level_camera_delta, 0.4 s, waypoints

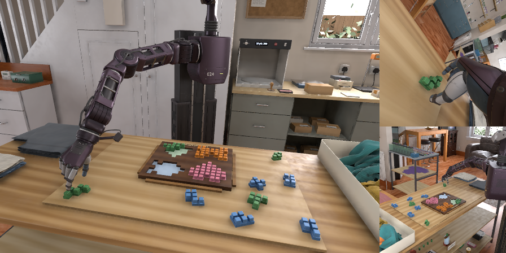R -320 393 552, -26 97 4, -18 0 -98, 39, tips 13 4 104, 13 74 105, 6 37 63, -8 34 55, -18 33 50. Base. Camera 444, 1 36 93, 100 -3 0

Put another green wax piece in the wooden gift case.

R502502500500500500497t500506500i500494500m500500499l500500500 B500500500
